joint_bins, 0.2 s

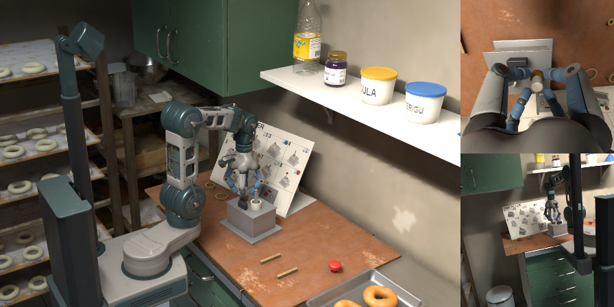R joints -17 4 -6 121 0 64 -37, 495 114 149, 1 0 -100, 64 77 0, 42, tips 0 -31 157, 30 0 157, 0 30 157, -30 0 157. Torso joints 594. Base. Camera -459 -1307 1117, 48 76 -43, 85 -53 0

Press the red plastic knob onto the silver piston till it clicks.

128 128 126 124 128 134 128 85 128 120 128 135 128 128 128 135 128 121 128 128 128 128 128 128
